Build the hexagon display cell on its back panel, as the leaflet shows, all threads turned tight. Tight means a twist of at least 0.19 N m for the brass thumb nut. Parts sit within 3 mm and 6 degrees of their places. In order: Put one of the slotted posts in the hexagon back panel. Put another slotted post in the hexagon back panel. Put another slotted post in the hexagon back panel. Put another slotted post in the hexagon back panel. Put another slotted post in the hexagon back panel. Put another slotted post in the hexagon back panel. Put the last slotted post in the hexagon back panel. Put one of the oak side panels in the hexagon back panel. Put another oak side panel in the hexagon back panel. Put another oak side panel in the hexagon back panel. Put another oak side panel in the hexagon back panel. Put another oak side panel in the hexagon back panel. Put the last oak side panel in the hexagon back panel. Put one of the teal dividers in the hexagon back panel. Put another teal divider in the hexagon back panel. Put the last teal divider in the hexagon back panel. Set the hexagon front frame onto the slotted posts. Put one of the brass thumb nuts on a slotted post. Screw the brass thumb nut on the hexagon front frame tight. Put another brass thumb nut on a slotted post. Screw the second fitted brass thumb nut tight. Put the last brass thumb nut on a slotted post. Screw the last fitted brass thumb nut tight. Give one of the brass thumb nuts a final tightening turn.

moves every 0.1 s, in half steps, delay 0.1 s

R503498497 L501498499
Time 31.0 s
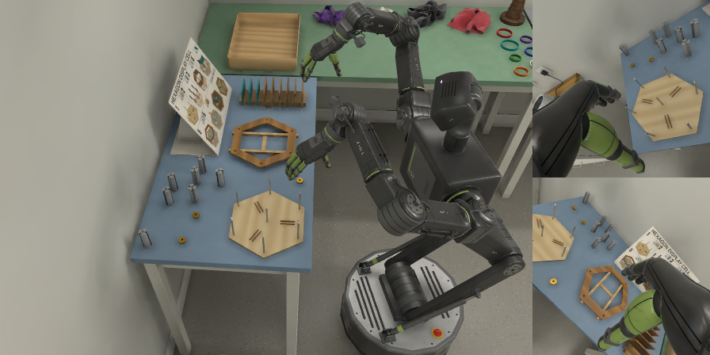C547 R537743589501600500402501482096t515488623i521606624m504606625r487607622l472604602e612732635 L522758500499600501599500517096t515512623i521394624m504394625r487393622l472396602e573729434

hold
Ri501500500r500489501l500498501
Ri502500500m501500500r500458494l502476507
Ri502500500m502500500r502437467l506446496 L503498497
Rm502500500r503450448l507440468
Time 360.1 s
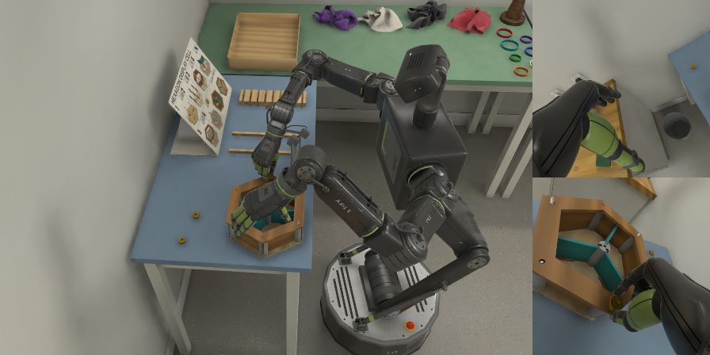C547 R492807537501600500443500418011t513527625i518562626m507545569r490542562l478541555e534758628 L490725428500600500600500510096t515512623i521394624m504394625r487393622l472396602e569725408

Rt501497500i499504500
Rt500496500i500505500
Rt496497500i503503500
Rt490500500i508500500
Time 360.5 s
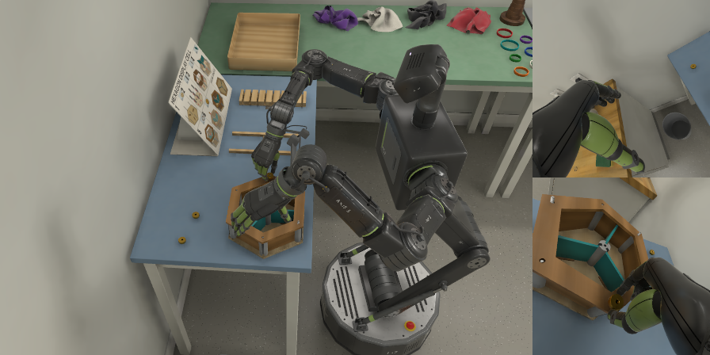C547 R492807537501600500443500418015t516525625i516566625m507545569r490542562l478541555e535758628 L490725428500600500600500510096t515512623i521394624m504394625r487393622l472396602e569725408

Rt486504500i513495500
Rt487507500i513493500
Rt494509499i506492499
Rt504512499i498489498
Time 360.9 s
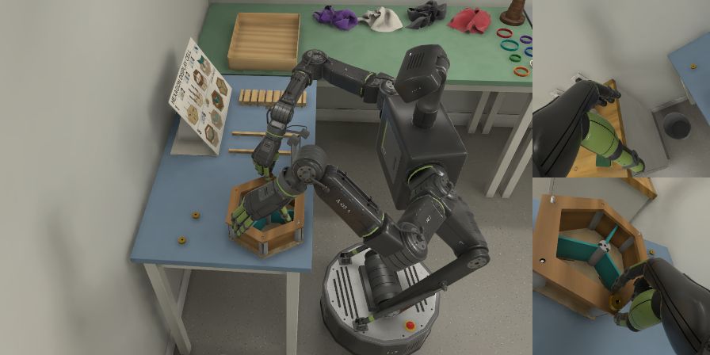C547 R492807537501600500443500418012t502527625i529563626m507545569r490542562l478541555e535758628 L490725428500600500600500510096t515512623i521394624m504394625r487393622l472396602e569725408

Rt511515498i492485495
Rt512515498i492484495
Rt514509499i493488495
Ri493488495
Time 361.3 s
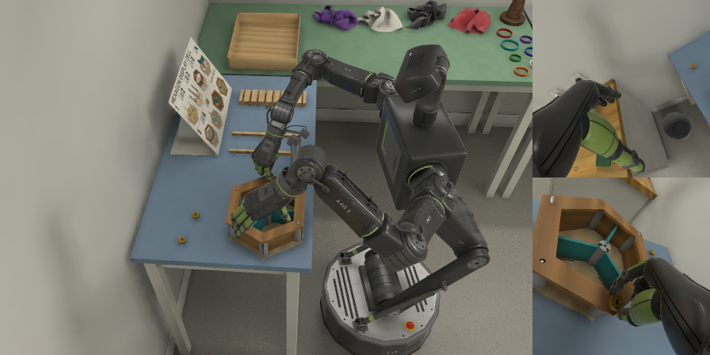C547 R492807537501600500443500418001t502534624i529557625m507545569r490542562l478541555e534758628 L490725428500600500600500510096t515512623i521394624m504394625r487393622l472396602e569725408

Rt514510497i492488494
Rt513512496
Rt513514496i494486494
Rt512516495i495485494
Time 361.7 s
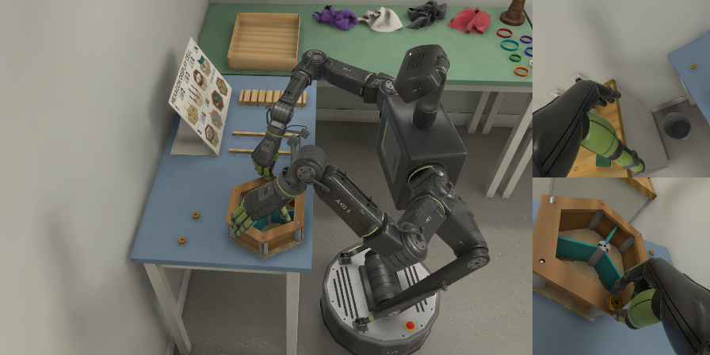C547 R492807537501600500443500418007t507530625i524560626m507545569r490542562l478541555e534758628 L490725428500600500600500510096t515512623i521394624m504394625r487393622l472396602e569725408

Rt512517495
Rt510518494i497484494
hold
Rt501498499i497502499
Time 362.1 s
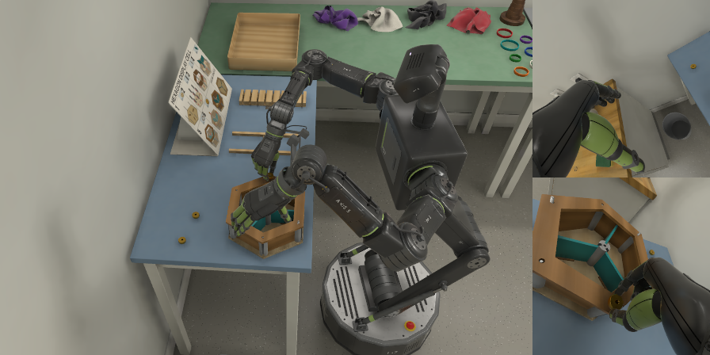C547 R492807537501600500443500418011t514528625i518562626m507545569r490542562l478541555e535758628 L490725428500600500600500510096t515512623i521394624m504394625r487393622l472396602e569725408

Rt500495500i499505500
Rt498496500i502504500
Rt493499500i507502500
Rt488503500i512497500
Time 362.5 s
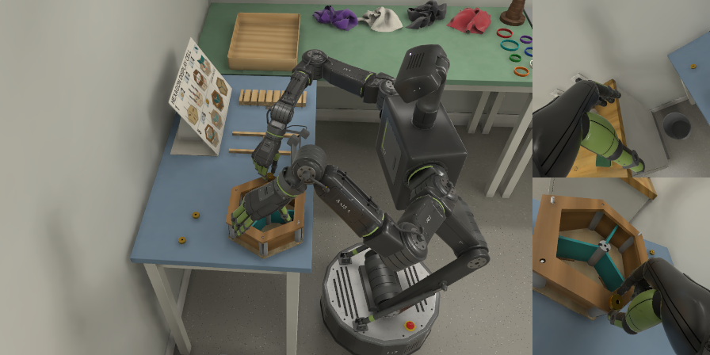C547 R492807537501600500443500418016t515524625i516566625m507545569r490542562l478541555e535758628 L490725428500600500600500510096t515512623i521394624m504394625r487393622l472396602e569725408

Rt486507500i513494500
Rt491508500i509493500
Rt499510499i501491498
Rt508514498i494486496
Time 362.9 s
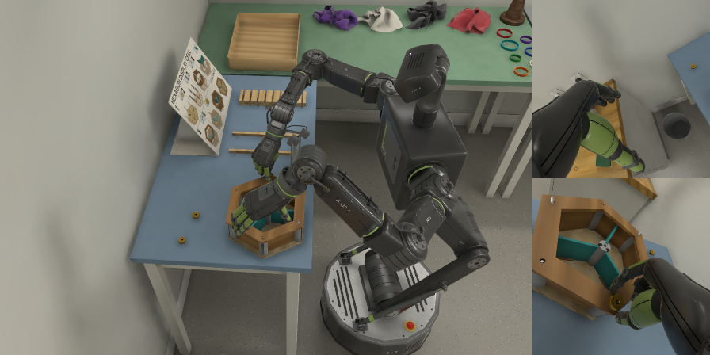C547 R492807537501600500443500418009t500529625i530562625m507545569r490542562l478541555e535758628 L490725428500600500600500510096t515512623i521394624m504394625r487393622l472396602e569725408

Rt512515498i491484495
Rt514509499i493487496
Ri494488495
Rt514510498i494488494
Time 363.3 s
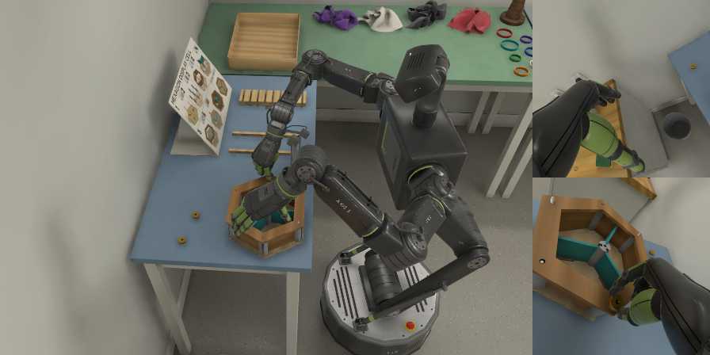C547 R492807537501600500443500418002t502534625i528558626m507545569r490542562l478541555e534758628 L490725428500600500600500510096t515512623i521394624m504394625r487393622l472396602e569725408

Rt514512497i493487494
Rt514513496i493487494
Rt513514495i494486494
Rt513516495
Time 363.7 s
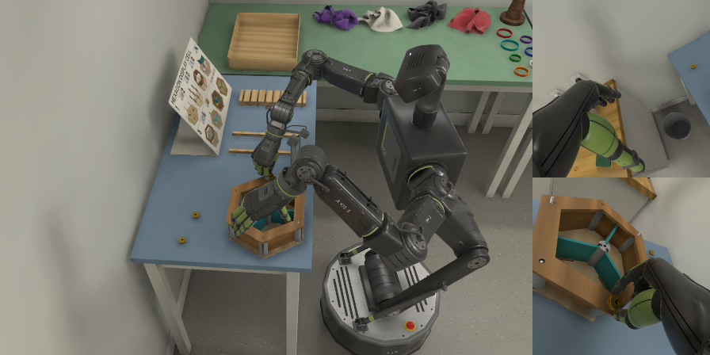C547 R492807537501600500443500418008t507530625i523561626m507545569r490542562l478541555e534758628 L490725428500600500600500510096t515512623i521394624m504394625r487393622l472396602e569725408

Ri497484494
Rt510518494
Rt503499499i497501499
Rt501496500i499504500
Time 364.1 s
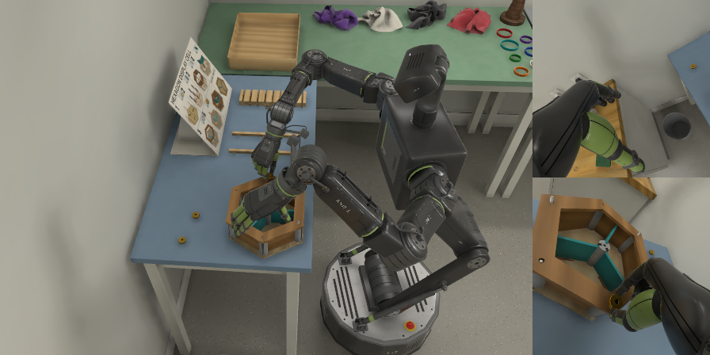C547 R492807537501600500443500418011t514528625i516563625m507545569r490542562l478541555e535758628 L490725428500600500600500510096t515512623i521394624m504394625r487393622l472396602e569725408

Rt500496500i500504500
Rt496497500i505502500
Rt490501500i510499500
Rt485505500i513495500
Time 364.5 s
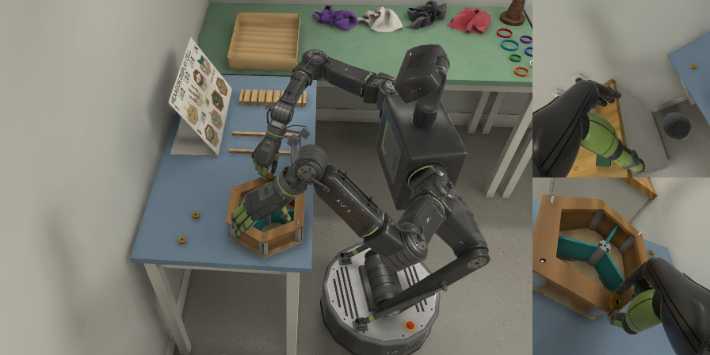C547 R492807537501600500443500418017t513524625i518567625m507545569r490542562l478541555e535758628 L490725428500600500600500510096t515512623i521394624m504394625r487393622l472396602e569725408

Rt487507500i511493500
Rt496509499i505492499
Rt506513499i497488497
Rt512516498i492485495
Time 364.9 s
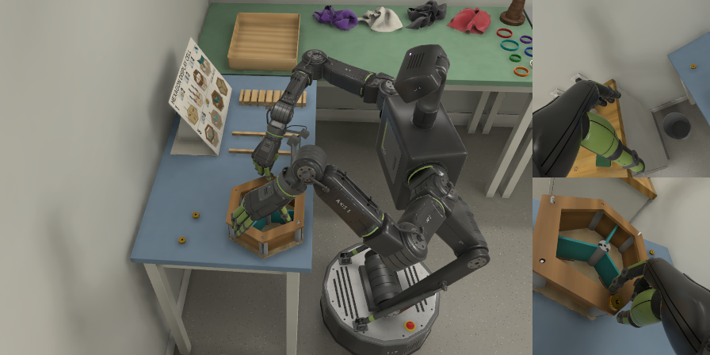C547 R492807537501600500443500418007t499530625i531560625m507545569r490542562l478541555e535758628 L490725428500600500600500510096t515512623i521394624m504394625r487393622l472396602e569725408

Rt514510499
Ri493488496
Rt514510498i493488495
Rt513511497i493487494
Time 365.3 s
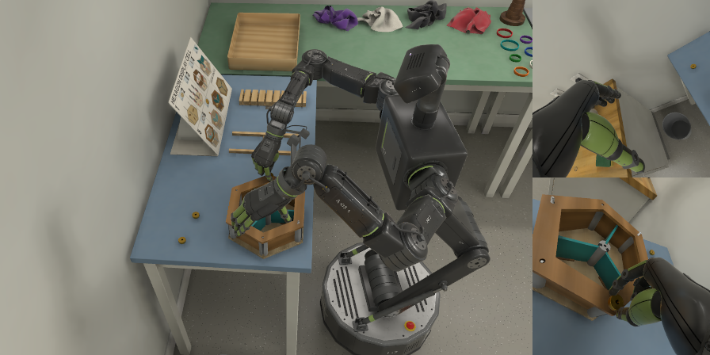C547 R492807537501600500443500418003t504533625i528558625m507545569r490542562l478541555e535758628 L490725428500600500600500510096t515512623i521394624m504394625r487393622l472396602e569725408

Rt513512496i493487494
Rt513514495
Ri494485494
Rt512517495
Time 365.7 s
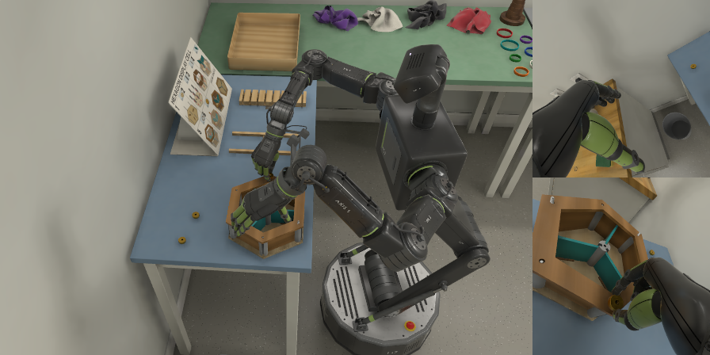C547 R492807537501600500443500418008t508529625i523561626m507545569r490542562l478541555e534758628 L490725428500600500600500510096t515512623i521394624m504394625r487393622l472396602e569725408

Ri497484494
Rt503500499i497501499
Rt501498499i498503499
Rt500496500i499505500
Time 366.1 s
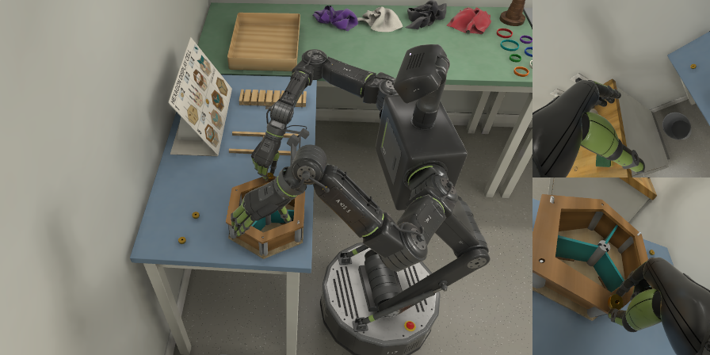C547 R492807537501600500443500418013t515526625i515564625m507545569r490542562l478541555e535758628 L490725428500600500600500510096t515512623i521394624m504394625r487393622l472396602e569725408

Rt498497500i502503500
Rt492499500i508501500
Rt487504500i513496500
Rt486507500i513493500
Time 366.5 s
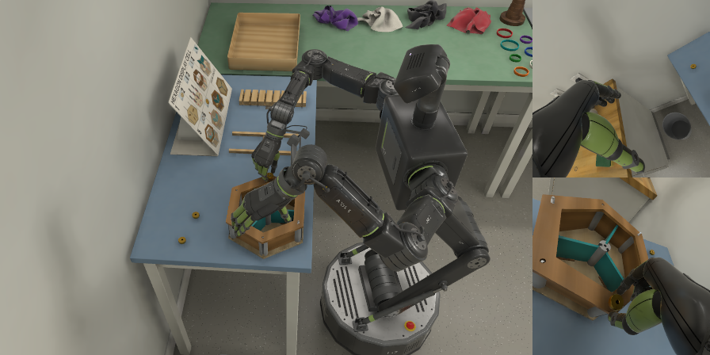C547 R492807537501600500443500418017t512524625i518567625m507545569r490542562l478541555e535758628 L490725428500600500600500510096t515512623i521394624m504394625r487393622l472396602e569725408

Rt492508500i507492500
Rt502511499i499490498
Rt510515498i493486496
Rt513515497i492484494
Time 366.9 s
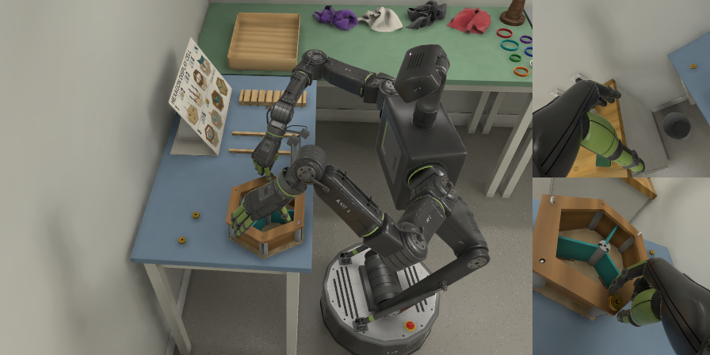C547 R492807537501600500443500418004t500532625i530559625m507545569r490542562l478541555e535758628 L490725428500600500600500510096t515512623i521394624m504394625r487393622l472396602e569725408

Rt513508499i493488496
Ri494488495
Rt514510498i494487495
Rt514512497i494487494
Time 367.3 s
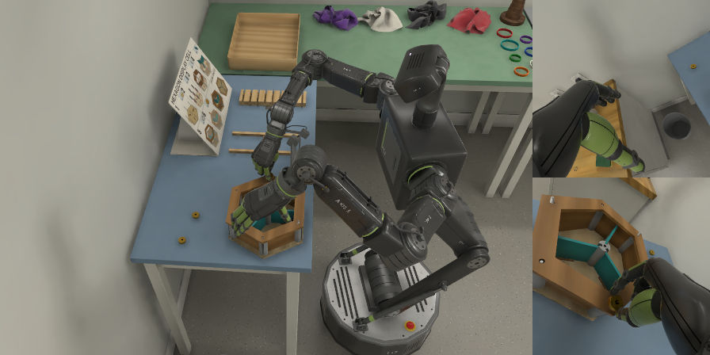C547 R492807537501600500443500418004t504533625i527559626m507545569r490542562l478541555e534758628 L490725428500600500600500510096t515512623i521394624m504394625r487393622l472396602e569725408

Rt514513496i493486494
Rt514514495
Ri496484494
Rt511517495i497484494
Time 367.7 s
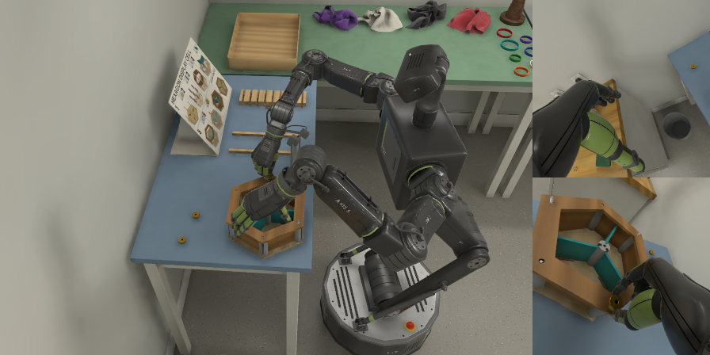C547 R492807537501600500443500418009t509529625i521562626m507545569r490542562l478541555e535758628 L490725428500600500600500510096t515512623i521394624m504394625r487393622l472396602e569725408

hold
Rt503498499i497502499
Rt501496499i499505499
Rt500496500i501504500
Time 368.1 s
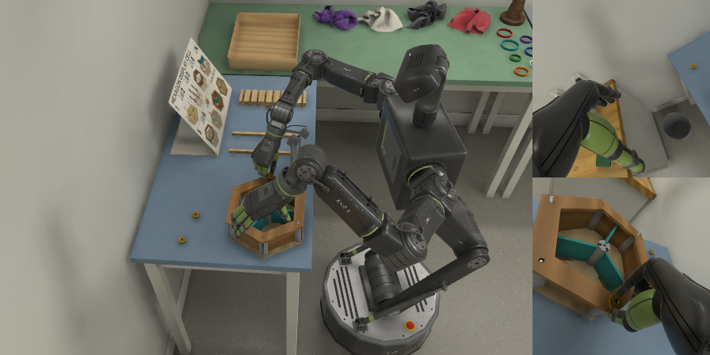C547 R492807537501600500443500418013t515527625i515564625m507545569r490542562l478541555e535758628 L490725428500600500600500510096t515512623i521394624m504394625r487393622l472396602e569725408

Rt495498500i506502500
Rt489502500i511498500
Rt486506500i514494500
Rt489508500i510493500
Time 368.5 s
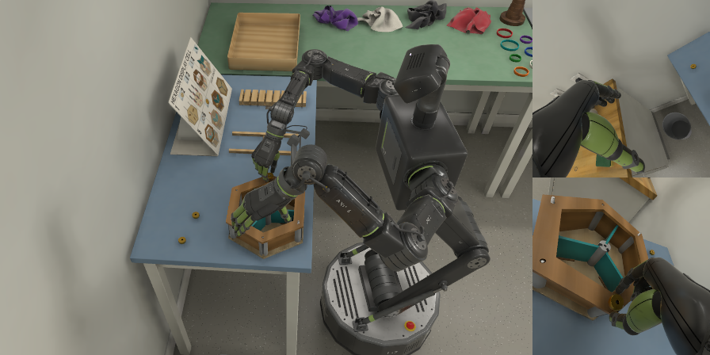C547 R492807537501600500443500418016t509524624i521566625m507545569r490542562l478541555e535758628 L490725428500600500600500510096t515512623i521394624m504394625r487393622l472396602e569725408

Rt498509500i503491499
Rt507513499i495487497
Rt512515498i491484495
Rt514510499i493487496
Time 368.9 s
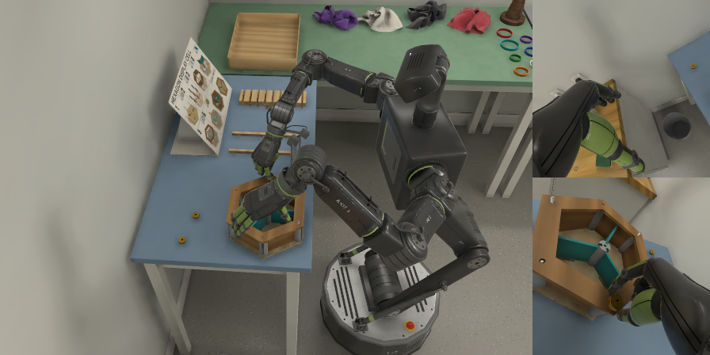C547 R492807537501600500443500418002t502534625i530557625m507545569r490542562l478541555e535758628 L490725428500600500600500510096t515512623i521394624m504394625r487393622l472396602e569725408

Ri493488495
Rt514510498
Rt513512497i493487494
Rt513513496
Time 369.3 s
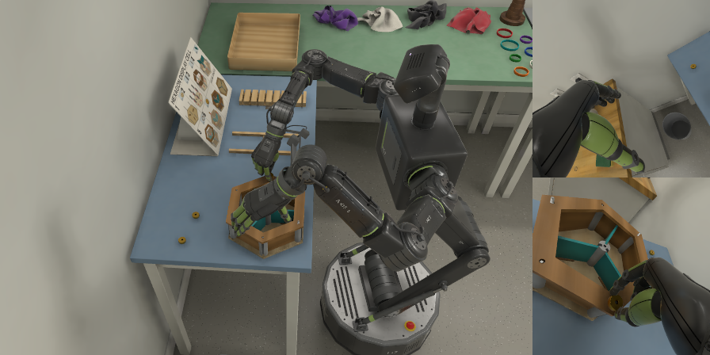C547 R492807537501600500443500418005t505532625i527559626m507545569r490542562l478541555e534758628 L490725428500600500600500510096t515512623i521394624m504394625r487393622l472396602e569725408

Rt513515495i494486493
hold
Rt512517495i495485494
Rt510518494
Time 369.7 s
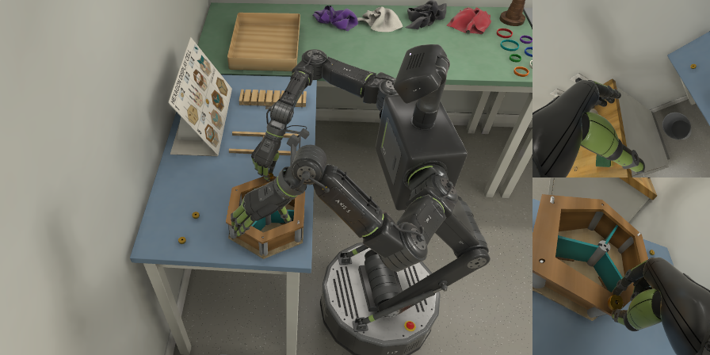C547 R492807537501600500443500418010t511528625i520562625m507545569r490542562l478541555e535758628 L490725428500600500600500510096t515512623i521394624m504394625r487393622l472396602e569725408

Rt504499499i496501500
Rt502496500i499503500
Rt500496500i499504500
Rt497497500i503503500
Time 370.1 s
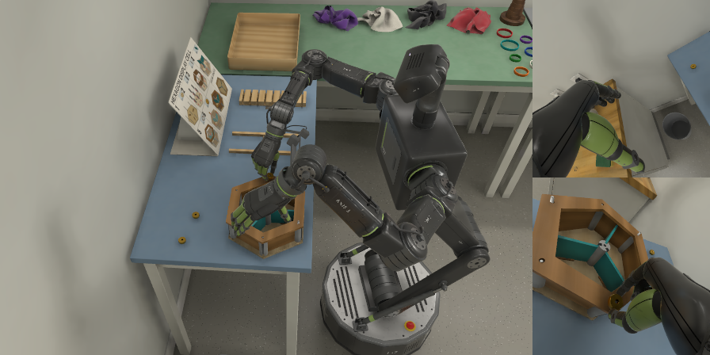C547 R492807537501600500443500418015t515525625i516565625m507545569r490542562l478541555e535758628 L490725428500600500600500510096t515512623i521394624m504394625r487393622l472396602e569725408

Rt491500500i509500500
R501500501t486504500i513496500
Rt487508500i513493500
Rt494509499i506492499
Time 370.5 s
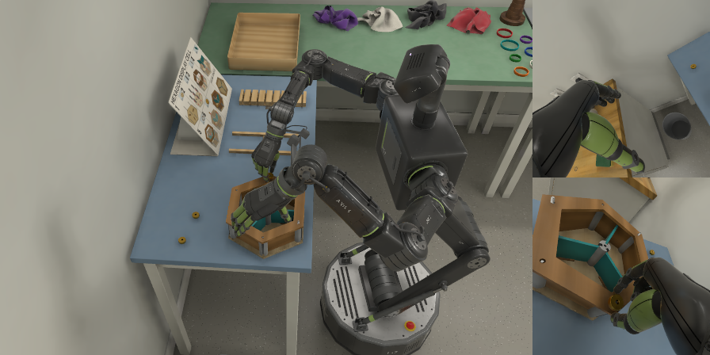C547 R492807537501600500443500418015t506525625i524566626m507545569r490542562l478541555e535758628 L490725428500600500600500510096t515512623i521394624m504394625r487393622l472396602e569725408

Rt504512499i498489497
Rt511515498i492485495
Rt512515498i491484495
Rt514509499i493488496
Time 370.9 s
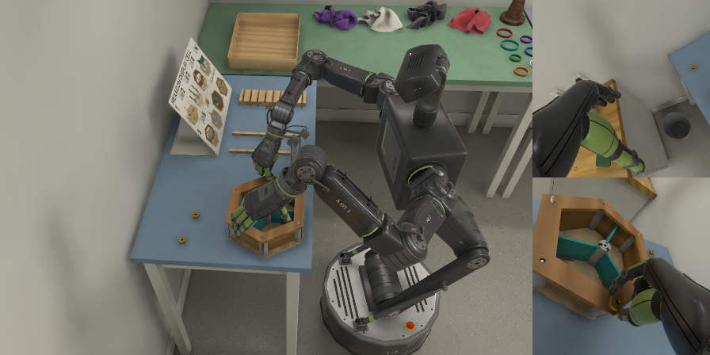C547 R492807537501600500443500418002t502534624i529557625m507545569r490542562l478541555e535758628 L490725428500600500600500510096t515512623i521394624m504394625r487393622l472396602e569725408

Ri493488495
Rt514510497
Rt514512496i494487493
Rt513514495i494486493
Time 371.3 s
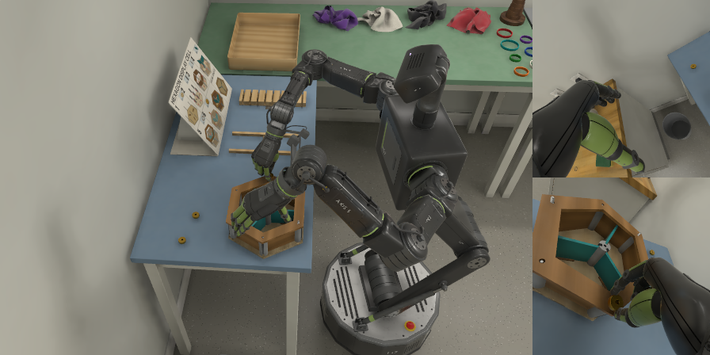C547 R492807537501600500443500418006t506531625i526559626m507545569r490542562l478541555e535758628 L490725428500600500600500510096t515512623i521394624m504394625r487393622l472396602e569725408

Rt512515495
Rt511517495i495484494
Ri497484494
Rt508518494
